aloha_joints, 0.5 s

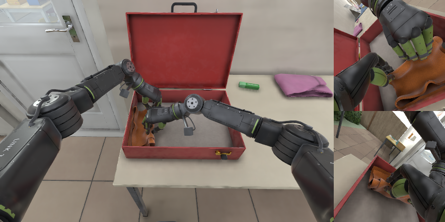R joints 61 23 -79 78 110 -40 -58, 480 70 70, 1 36 -93, 3 93 36, 3, tips 15 33 124, 22 51 126, 2 51 127, -13 47 122, -28 49 109. L joints 74 11 -81 35 110 -70 -77, 599 67 66, 0 6 -100, 4 100 6, 2, tips 16 -34 124, 22 -51 126, 4 -51 127, -13 -47 122, -27 -49 110. Torso joints 425. Base. Head 0 48. Camera 104 0 612, 67 0 -74, 0 -100 0
[1.298, 0.189, -1.422, 0.611, 1.918, -1.225, -1.342, 0.02, 0.016, -0.034, 0.124, 0.022, -0.051, 0.126, 0.004, -0.051, 0.127, -0.013, -0.047, 0.122, -0.027, -0.049, 0.110, 1.057, 0.395, -1.383, 1.366, 1.920, -0.701, -1.010, 0.03, 0.015, 0.033, 0.124, 0.022, 0.051, 0.126, 0.002, 0.051, 0.127, -0.013, 0.047, 0.122, -0.028, 0.049, 0.109, 0.425, 0.000, 0.000, 0.000, 0.001, 0.837]

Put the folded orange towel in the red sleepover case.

[1.290, 0.154, -1.420, 0.576, 1.911, -1.216, -1.348, 0.00, 0.021, -0.078, 0.100, 0.017, -0.024, 0.111, 0.005, -0.034, 0.118, -0.013, -0.047, 0.122, -0.027, -0.049, 0.110, 1.019, 0.421, -1.349, 1.365, 1.946, -0.713, -1.074, 0.00, 0.021, 0.077, 0.100, 0.018, 0.024, 0.111, 0.005, 0.036, 0.118, -0.013, 0.047, 0.122, -0.028, 0.049, 0.109, 0.425, 0.000, 0.000, 0.000, 0.002, 0.837]
